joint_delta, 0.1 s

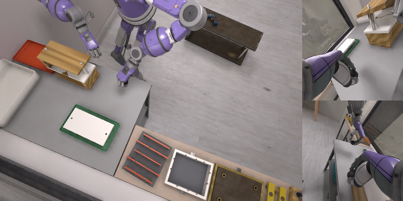R joints 82 24 -83 125 48 -67 24, 314 97 907, -1 -1 -100, 26 97 -1, 22, tips 15 30 124, 22 66 125, 4 68 125, -12 63 121. L joints 59 102 -79 136 18 -32 73, 323 343 873, -1 0 -100, -100 9 1, 22, tips 16 -29 124, 21 -65 125, 4 -67 126, -13 -61 122. Torso joints 450. Base. Camera 557 739 1721, -28 -22 -94, -68 73 3

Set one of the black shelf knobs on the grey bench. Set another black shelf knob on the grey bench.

R436416466445358470599486t501516495i499490497m500493497r500501500 L515492366473278528656485t500483495i499509497m500509497r500499500
